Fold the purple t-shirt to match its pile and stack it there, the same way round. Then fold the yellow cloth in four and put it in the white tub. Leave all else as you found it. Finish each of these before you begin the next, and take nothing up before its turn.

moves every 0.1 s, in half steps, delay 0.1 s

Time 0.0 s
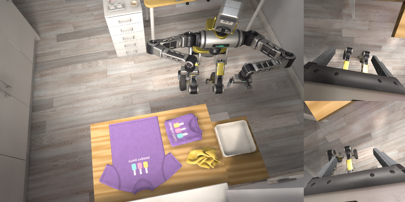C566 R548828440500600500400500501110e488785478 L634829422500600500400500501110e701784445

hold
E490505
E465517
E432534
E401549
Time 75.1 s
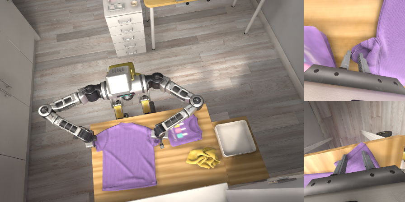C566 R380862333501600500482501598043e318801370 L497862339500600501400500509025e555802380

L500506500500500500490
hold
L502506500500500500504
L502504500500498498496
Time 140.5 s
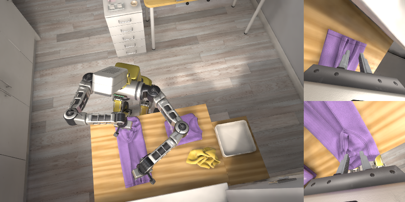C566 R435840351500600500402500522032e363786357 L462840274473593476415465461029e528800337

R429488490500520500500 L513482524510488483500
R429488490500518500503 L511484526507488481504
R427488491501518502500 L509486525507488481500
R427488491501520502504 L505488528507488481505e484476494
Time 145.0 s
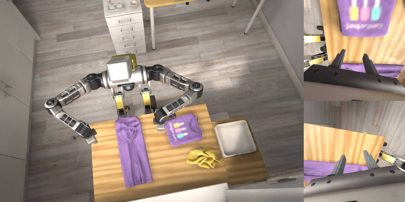C566 R389833333501600500448500585054e331792375 L498833353500600500503500400054e554790397

R529514507503508494500 L501500508500496504500
R537518508503510492500 L501500510500496504500
R545522511503512488500 L501502512500496504500
R553526514504516486500 L500502516499494506500
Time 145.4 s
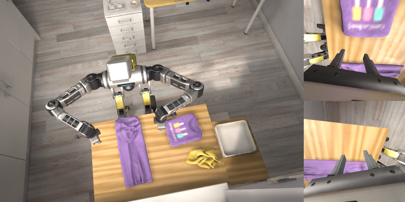C566 R397837335507600503454501589054e333793373 L498833355497600499506499400057e556790399

R559530515506518487500 L500502520501492508500
R565532516506520485497 L499504524501492508503
R567534516506522483500 L497506526499492508500
R567534516506524481500e516510486 L497504528499492508504
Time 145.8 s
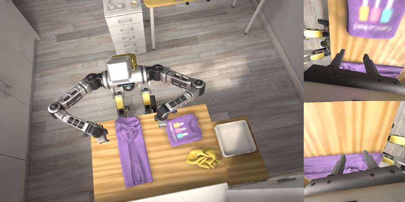C566 R410844339519598505469501595054e337797369 L498834360491600499512500401060e559792404

R567532514506522483500e514514485 L497504530499492510500
R563532511506520485500e516520484 L496506534499492510500
R559534511503512490500e522514480 L494510538499494512500
R555532510 L493514540498498514505
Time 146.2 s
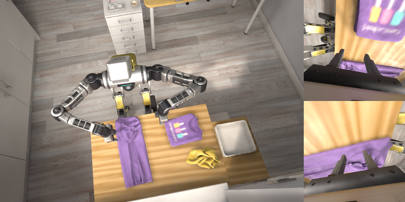C566 R424851342530595506482500598051e341799365 L497835367484599497518500402061e563794411

R553528508 L493516540498500516500
R549524508 L494516538498500516500
R547514508 L495510528499500512500
R547506508 L498506518
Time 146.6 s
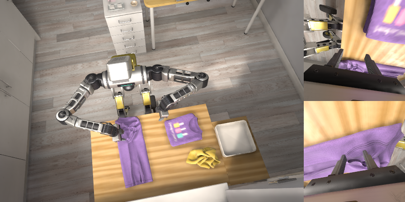C566 R436856344530595506482500598051e350801360 L495838375473596495518500402066e567798420

R551504508 L497504512500500504500
R553502510 L497504512
R549500510 L497502510500500502500
R543500509500500498497 L495502507500502502500
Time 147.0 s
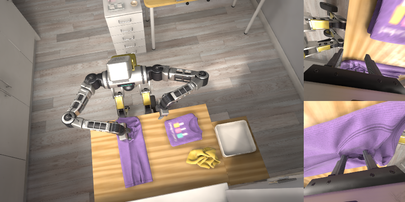C566 R448857346530595506482500598051e359801355 L494839377471596494518500402066e567799423

R535500508500500498496 L495502505
R527500507 L496502504500500502500
R511494507500500500503 L492504501
R495486507 L488506501
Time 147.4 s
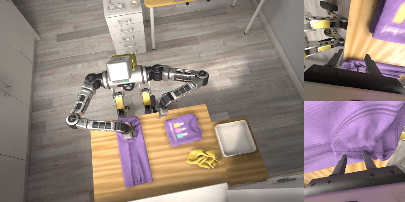C566 R453856347530595506482500598050e364801354 L493839378470595494518500402066e567799423

R476470515 L476506499
R463456522e462472516 L466506498500500502500
R455452527 L458508497
R450458532 L456508495
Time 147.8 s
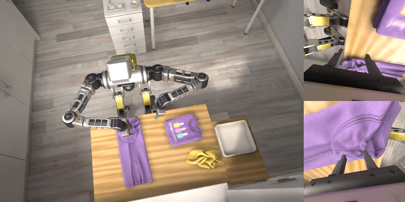C566 R445848352530595505482500598050e357796357 L487841378469595494518500402066e565798416

R448474534 L453508492e474484447
R450488532 L451510492
R452500533 L449510492500500500500
R456504533 L449510492
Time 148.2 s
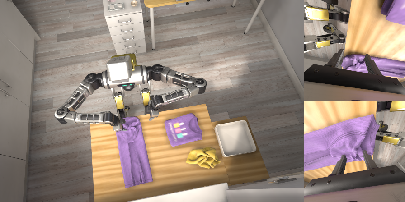C566 R433845360531595505482500598050e346795363 L474843376470595495518500402066e560796404

R458506531 L448510494
R460508530 L450510494
R465510528 L455508493
R467512524 L459508493
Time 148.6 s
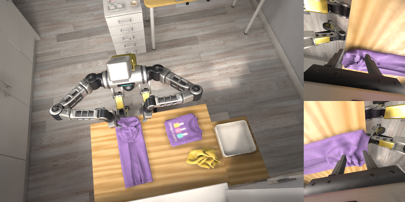C566 R425846366531595505482500598050e337797369 L465845374470595495518500402066e552795393

R471512521 L462508494
R476512519 L468506494
R480510516 L474504497
R484508512 L480504498
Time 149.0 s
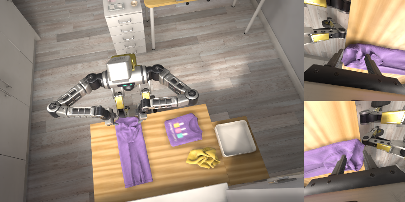C566 R419849370531595506482500598050e331799374 L457847373470595495518500402066e546795386

hold
R498502502
L500500500
hold
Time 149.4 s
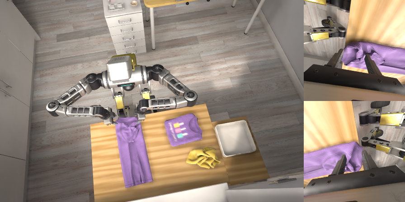C566 R419849370530595506482500598050e330799375 L456847373470595494518500402066e545795385

R500502500
R500506500 L500506500
R500512498500500500497 L500516500500500500496
R498520498 L500524500e496506498
R498524498 L498528502e500504498
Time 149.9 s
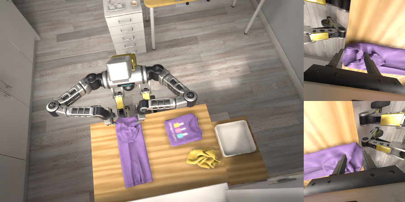C566 R418853370530595506482500598047e330800375 L456851373470595495518500402062e545796385

R498524500 L498528502e500510498
R498526500 L500530502500500500496
R498526498498500500500 L500530500
R498524498498500500497e502502500 L498528500
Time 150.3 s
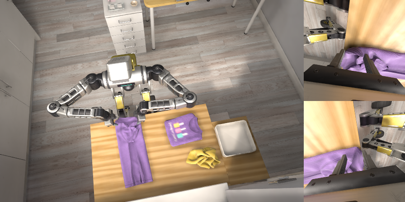C566 R418858370530595505482500598047e330803375 L456857373470595495518500402058e544799384

R500518500 L498524502
R500512500 L500518502
R500508500
L500502500500500500497
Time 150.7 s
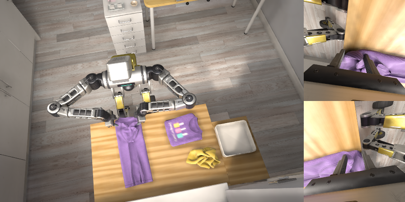C566 R418861370530595505482500598044e330803375 L456860373470595494518500402058e544801384

hold
hold
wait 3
R500504500 L500502500
R502506500 L498506500
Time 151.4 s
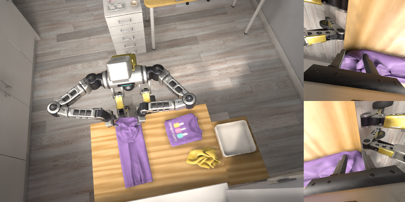C566 R418861370530595505482501598044e330804375 L456860373470595494518500402055e544801384

R502506500 L498506500
L498506500
R502506500
R502506500500500500496 L500506500500500500493
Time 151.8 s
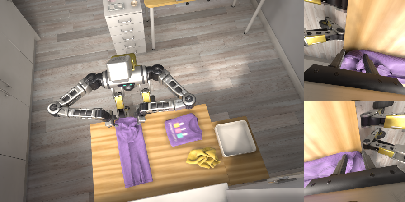C566 R419862370531595505482501598044e330804375 L455861373470595494518500402055e544802383

hold
R500504502502500500497
R500506502502500500490
R498506502502500500497 L500506502502500500494
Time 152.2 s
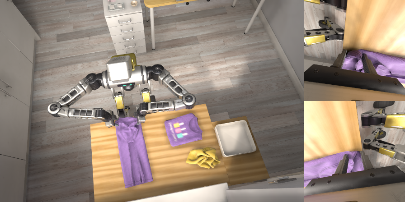C566 R419862370531595504482502598030e330804375 L455862373470595493518499402048e544802383

hold
hold
hold
R500506500502500502495 L500506502502500498493
hold
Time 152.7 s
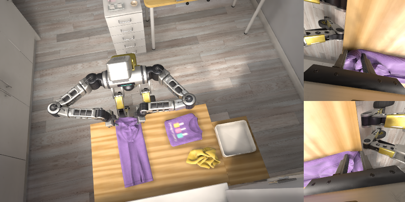C566 R419862370531595504482502598030e330804375 L455862373470595493518499402036e543802383

L500504502504500500500
L500506502
R500506502502500500495 L500506502502500500494
hold
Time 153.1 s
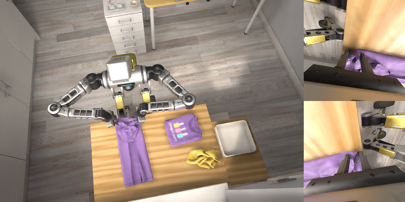C566 R419862369530595504482502598025e330804375 L455862373469595494518499402030e544802383

hold
hold
R498506504504500500496 L500506502502500500493
hold
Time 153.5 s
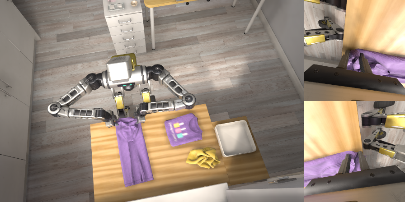C566 R419862369531595504482501598021e330804375 L455862373469595493518499402023e544802383

hold
R500506502
R500508502502500500494 L500506504502500498494
hold
hold
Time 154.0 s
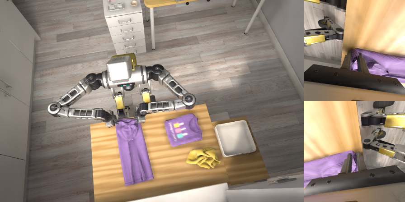C566 R419862369531595504482501598016e330804375 L455862373470595493518499402018e543802383

R500506504502500502500
R498506504502500502496 L500506502504500500492
hold
L502506502502500500500
